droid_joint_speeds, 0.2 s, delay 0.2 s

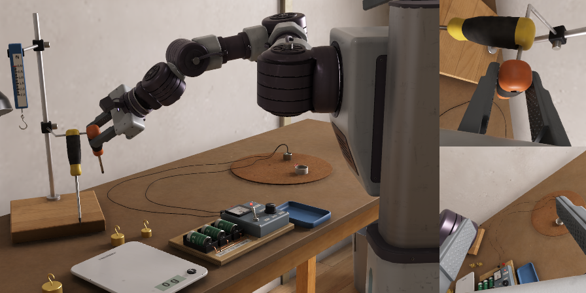R joints 109 50 -54 139 -68 -9 -13, 472 -64 456, 67 66 -34, 56 -75 -35, 104. L joints 96 -12 97 124 36 -33 -65, 420 605 196, 29 77 -57, 72 22 66, 32. Torso joints 628. Camera -985 356 573, 96 -3 -28, -4 -100 -2

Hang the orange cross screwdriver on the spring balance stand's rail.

[0.00, 0.00, 0.00, 0.00, 0.00, 0.00, 0.00, 0.00, 0.03, 0.01, -0.10, -0.21, 0.15, 0.54, -0.50, 1.00, 0.000]
